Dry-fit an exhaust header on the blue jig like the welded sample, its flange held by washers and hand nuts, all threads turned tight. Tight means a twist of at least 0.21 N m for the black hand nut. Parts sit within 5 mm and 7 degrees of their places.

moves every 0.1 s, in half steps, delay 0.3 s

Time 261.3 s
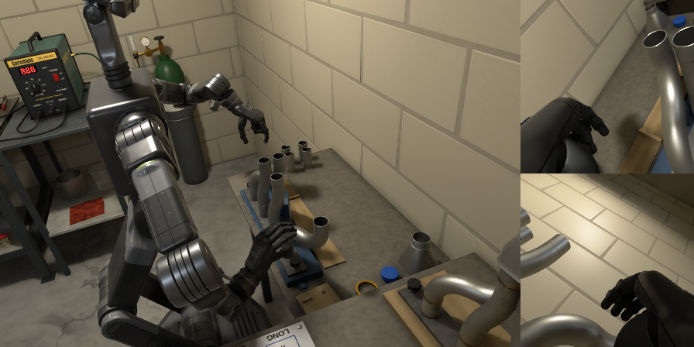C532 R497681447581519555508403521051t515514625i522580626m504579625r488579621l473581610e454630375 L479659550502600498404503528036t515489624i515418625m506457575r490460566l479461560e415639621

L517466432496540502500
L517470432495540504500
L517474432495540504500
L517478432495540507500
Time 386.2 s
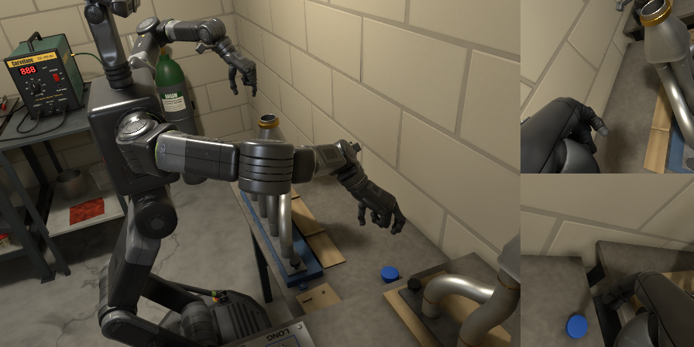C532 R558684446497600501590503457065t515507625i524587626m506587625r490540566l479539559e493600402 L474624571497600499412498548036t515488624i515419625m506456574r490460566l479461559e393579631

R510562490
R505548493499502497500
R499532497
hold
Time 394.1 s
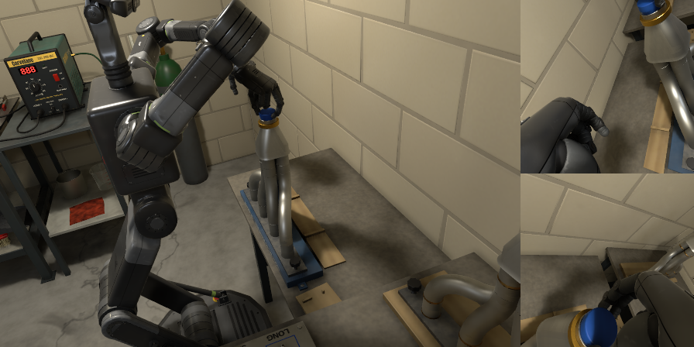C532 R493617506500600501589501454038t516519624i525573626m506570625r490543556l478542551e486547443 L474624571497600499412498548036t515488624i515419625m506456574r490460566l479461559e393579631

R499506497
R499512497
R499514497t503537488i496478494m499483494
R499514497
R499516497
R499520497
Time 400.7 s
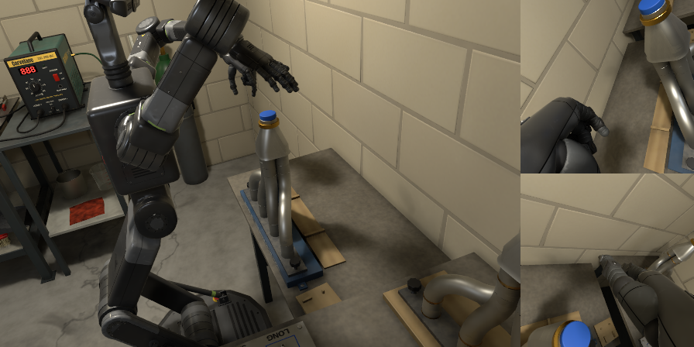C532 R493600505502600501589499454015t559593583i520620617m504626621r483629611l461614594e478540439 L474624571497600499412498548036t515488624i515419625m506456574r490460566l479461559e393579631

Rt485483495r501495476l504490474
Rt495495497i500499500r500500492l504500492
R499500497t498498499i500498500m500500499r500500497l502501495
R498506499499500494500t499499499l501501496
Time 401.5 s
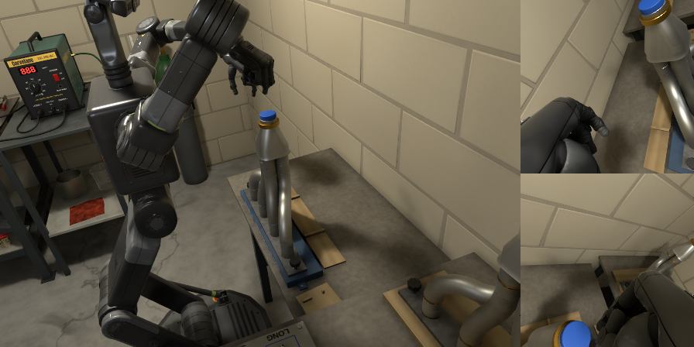C532 R493601505504600501589496454000t522545581i517548624m506543574r490540566l478539560e478539441 L474624571497600499412498548036t515488624i515419625m506456574r490460566l479461559e393579631

R494530501493500471500i500499500
R494530501494500474500i500501500
R496528499495500479500i500501500
R498528499496500488500i500501500
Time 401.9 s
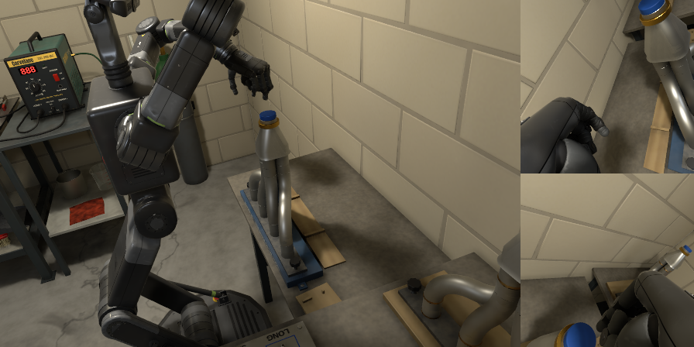C532 R492606506522598496586479454000t521544580i517547624m506544574r490540566l477539560e476537449 L474624571497600499412498548036t515488624i515419625m506456574r490460566l479461559e393579631

R499528497
R501518498i500502501
R499508497i500502501
hold
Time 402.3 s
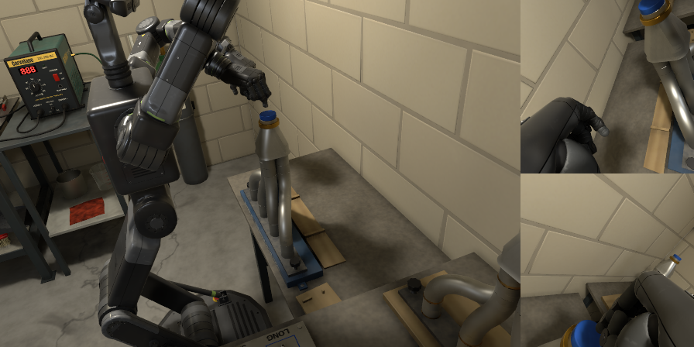C532 R492612506534594493583467455000t521544580i518546624m506544574r490540566l477539560e475537456 L474624571497600499412498548036t515488624i515419625m506456574r490460566l479461559e393579631

hold
hold
R501502498
R501506498
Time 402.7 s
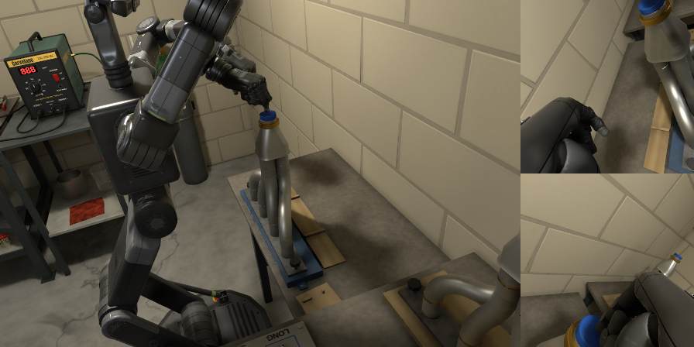C532 R492614506534594493583467455000t521544580i518548625m506544574r490540566l477539560e475538457 L474624571497600499412498548036t515488624i515419625m506456574r490460566l479461559e393579631

R501512498
R499514497
R499514497
R501518496i499500500
R502524497
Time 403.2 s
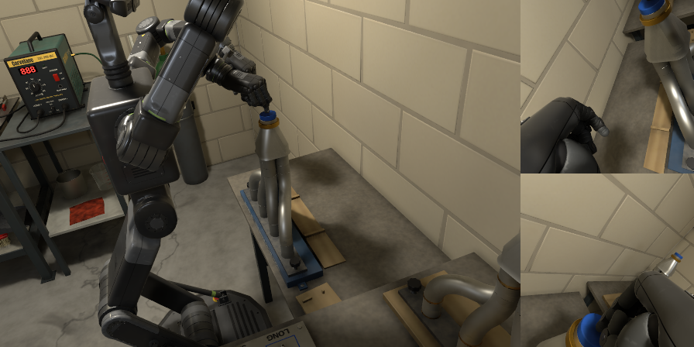C532 R492615506534594493583467455000t521544580i518548625m506544574r490540566l477539560e476538458 L474624571497600499412498548036t515488624i515419625m506456574r490460566l479461559e393579631

R502528497i500498499
R503528495
R505528493
Ri500497499
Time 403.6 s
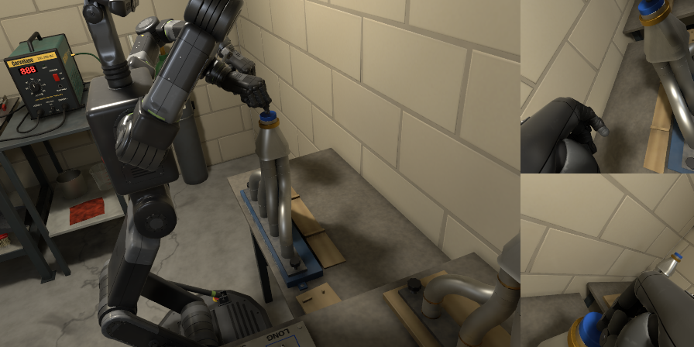C532 R492616507535593493582465455000t521544580i517550625m506544574r490540566l477539560e476539459 L473624571498600499412498548036t515488624i515419625m506456574r490460566l479461559e393579631

hold
Ri500497499
hold
R505522493i500496499
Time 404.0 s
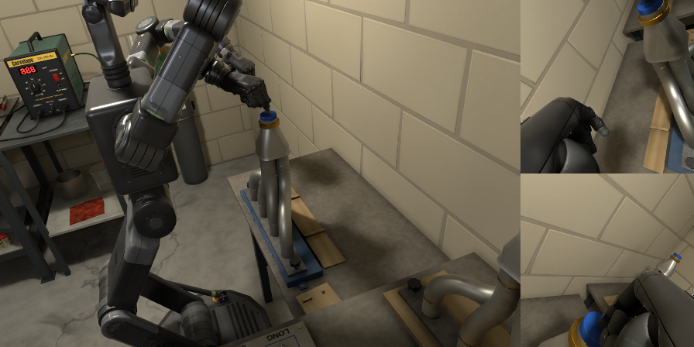C532 R492616507536593493582465455000t521544580i517551625m506544574r490540566l477539560e476539459 L473624571498600499412498548036t515488624i515419625m506456574r490460566l479461559e393578631

R505516493
R505508493i501494498
R503502495i501493497
R502494497i501493498
R499488497i501493498
R499478497i500497499
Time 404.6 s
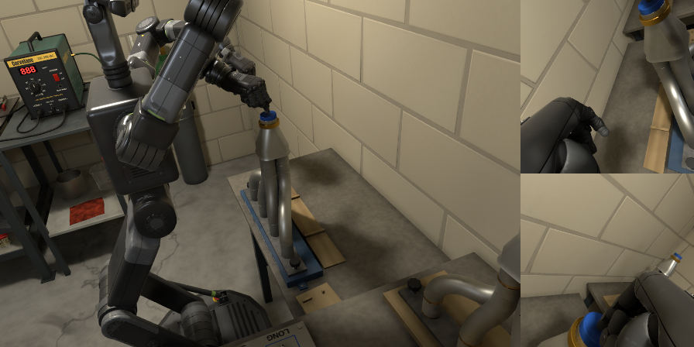C532 R492615506535594493583466455000t521544580i517549625m506544574r490540566l477539560e476538458 L474624571497600499412498548036t515488624i515419625m506456574r490460566l479461559e393579631

R499468497i499503501
R499456497i499504501
R499448497
R501446498i500502501
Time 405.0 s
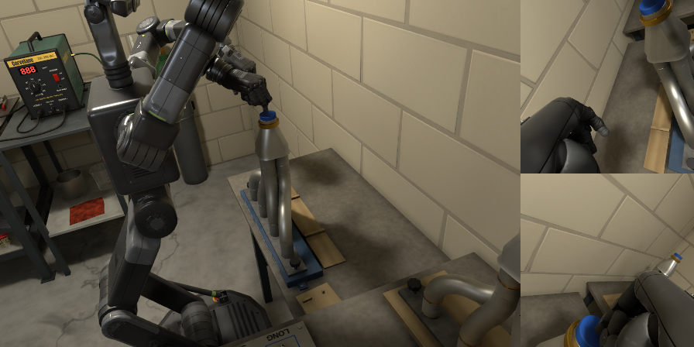C532 R492613506533594493583467455000t521544580i518544623m506544574r490540566l477539560e475537456 L474624571497600499412498548036t515488624i515419625m506456574r490460566l479461559e393579631

R501450498
R499460497
R499470497i499502501
R501484498e489492495
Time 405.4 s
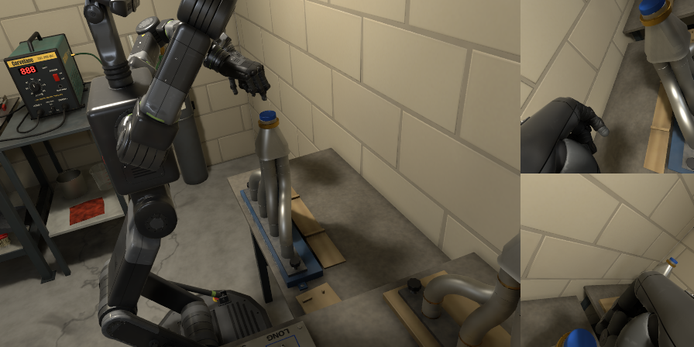C532 R492603506533594493583467455000t521544580i518546624m506544574r490540566l477539560e473535451 L474624571497600499412498548036t515488624i515419625m506456574r490460566l479461559e393579631

hold
hold
R499498497
hold
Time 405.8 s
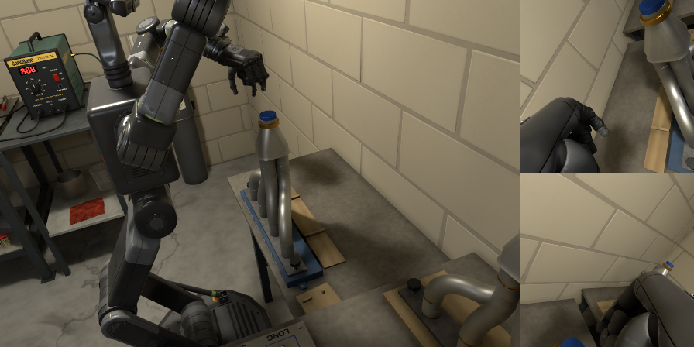C532 R492598506533594493583467455000t521544580i517548624m506544574r490540566l477539560e471533449 L474624571497600499412498548036t515488624i515419625m506456574r490460566l479461559e393579631

hold
hold
hold
hold
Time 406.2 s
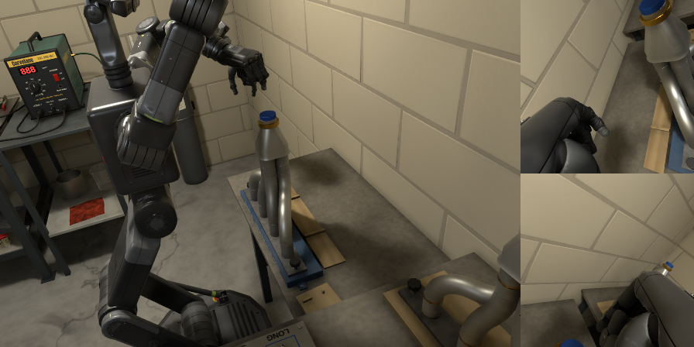C532 R492598506533594493583467455000t521544580i517548625m506544574r490540566l477539560e471533449 L474624571497600499412498548036t515488624i515419625m506456574r490460566l479461559e393579631

hold
hold
hold
hold
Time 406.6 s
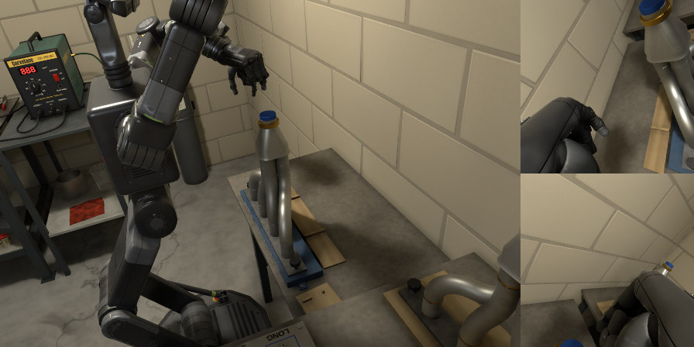C532 R492598506533594493583467455000t521544580i517548625m506544574r490540566l477539560e471533449 L474624571497600499412498548036t515488624i515419625m506456574r490460566l479461559e393579631

done
